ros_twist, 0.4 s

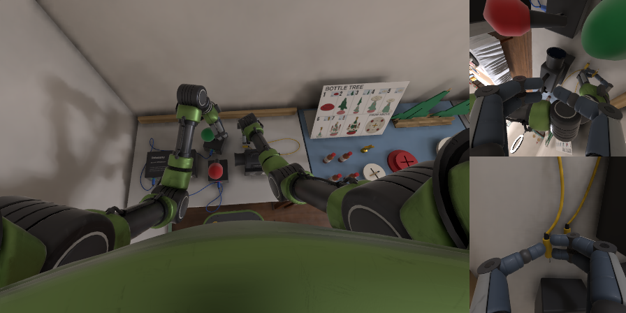R 567 -107 28, -13 0 -99, -99 4 13, 6, tips 0 -11 128, 12 11 130, -12 12 130. L 470 5 273, -42 -41 -81, 88 4 -48, 14, tips 0 16 129, 12 -15 130, -12 -15 130. Base. Camera 91 -5 984, 37 -3 -93, -9 -100 0

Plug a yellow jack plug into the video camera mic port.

right_twist: {linear: {x: -0.033, y: -0.120, z: 0.008}, angular: {x: 0.16, y: 0.27, z: -0.48}}
right_gripper: {position: 0.000}
right_thumb: {thumb_x: 0.000, thumb_y: 0.016, thumb_z: -0.011}
right_index: {index_x: 0.000, index_y: -0.014, index_z: -0.007}
right_middle: {middle_x: 0.000, middle_y: -0.013, middle_z: -0.007}
left_twist: {linear: {x: -0.012, y: -0.054, z: -0.013}, angular: {x: 0.05, y: -0.20, z: -0.01}}
left_gripper: {position: 0.042}
left_thumb: {thumb_x: 0.000, thumb_y: 0.027, thumb_z: 0.000}
left_index: {index_x: 0.000, index_y: -0.028, index_z: 0.000}
left_middle: {middle_x: 0.000, middle_y: -0.027, middle_z: 0.000}
cmd_vel: {linear: {x: 0.000, y: 0.000}, angular: {z: 0.000}}
